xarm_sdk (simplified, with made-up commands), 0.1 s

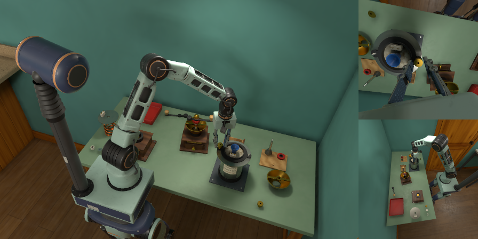R 380 -334 215, 0 1 -100, -41 91 1, 34. Base. Camera -604 -461 1274, 69 24 -68, 33 -94 1
arm.set_servo_cartesian([380.4, -334.3, 215.3, 179.4, 0.1, -155.9])
arm.set_gripper_position(212)
base.move(0.0, 0.0, 0.0)

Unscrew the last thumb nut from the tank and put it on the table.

arm.set_servo_cartesian([380.4, -334.3, 215.3, 179.9, -0.1, -182.9])
base.move(-0.1, -0.1, 0.0)
